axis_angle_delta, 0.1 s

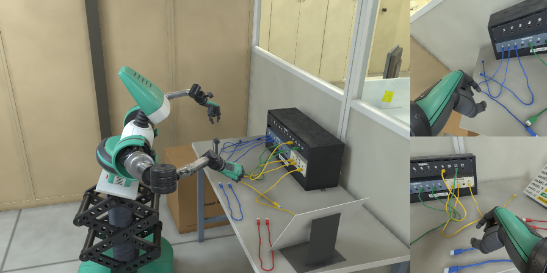R 547 -115 869, 20 58 -79, 95 -30 1, 15, tips 15 26 125, 15 68 126, 6 44 74, -10 40 66, -21 39 59. L 490 345 963, 14 -17 -98, -76 -65 0, 14, tips 15 -27 124, 15 -68 126, 6 -43 74, -10 -40 66, -21 -39 59. Base. Camera 294 -1678 1776, 6 91 -41, 100 -7 0

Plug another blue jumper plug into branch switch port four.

right position: -0.8 0.7 -2.0; rotation: 0.05 -0.03 1.00 14.9; thumb: 0.0 0.0 0.0; index: 0.0 0.0 0.0; middle: 0.0 0.0 0.0; ring: 0.0 0.1 0.0; little: 0.1 0.0 -0.1
left position: 0.0 0.0 -0.1; rotation: 0.50 0.83 0.24 0.1; gripper: 1.4; thumb: 0.0 0.0 0.0; index: 0.0 0.0 0.0; middle: 0.0 0.0 0.0; ring: 0.0 0.0 0.0; little: 0.0 0.0 0.0
base: 0.0 0.0 0.0
